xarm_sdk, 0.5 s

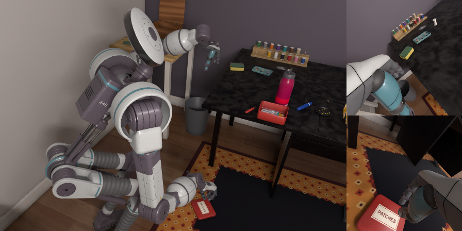R 605 -69 133, 1 0 -100, 99 -10 1, 5, tips 22 42 153, 30 68 155, 6 67 155. L 789 335 870, 0 0 -100, -87 -49 0, 119, tips 21 12 152, 30 -128 154, 5 -128 155. Base. Camera -211 -1102 1643, 38 73 -56, 90 -43 5
right.set_servo_cartesian([605.3, -68.6, 132.8, 179.6, -0.1, 84.0])
right.set_gripper_position(38)
right.move_thumb(21.6, 41.6, 153.4)
right.move_index(29.7, 68.0, 155.0)
right.move_middle(6.1, 66.6, 154.6)
left.set_servo_cartesian([788.6, 334.8, 870.2, -179.9, -0.3, -60.9])
left.set_gripper_position(850)
left.move_thumb(20.9, 12.2, 152.3)
left.move_index(29.7, -128.3, 153.9)
left.move_middle(5.5, -128.2, 154.9)
base.move(0.0, 0.0, 0.0)

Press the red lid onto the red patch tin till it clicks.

right.set_servo_cartesian([602.3, -64.8, 112.3, 179.6, -0.1, 84.0])
right.set_gripper_position(195)
right.move_thumb(21.6, 33.3, 153.4)
right.move_index(29.7, 84.1, 155.1)
right.move_middle(6.0, 82.9, 154.4)
left.set_servo_cartesian([788.9, 334.6, 870.0, -179.9, -0.3, -60.9])
left.move_thumb(21.0, 11.5, 152.5)
left.move_index(29.7, -128.3, 153.8)
left.move_middle(5.5, -127.5, 154.4)
base.move(0.1, 0.0, 0.0)
